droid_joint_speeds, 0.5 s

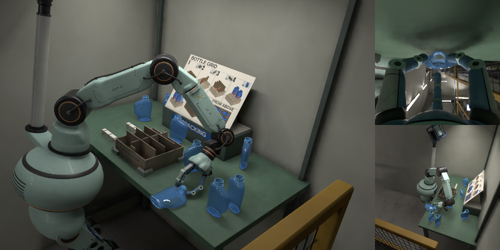R joints 43 49 85 -26 79 88, 202 -394 33, -75 2 -66, -33 -88 35, 47, tips 0 -31 147, 28 16 147, -28 16 146. Torso joints 268. Base. Camera -571 -1144 805, 64 63 -43, 73 -68 10

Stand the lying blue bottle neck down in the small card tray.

[0.18, -0.40, 0.27, 0.23, -0.37, -0.24, 0.58, 0.000, -0.012, 0.001, 0.011, 0.007, 0.000, -0.012, 0.008, 0.002, 0.000, 0.000, 0.000, 0.000]
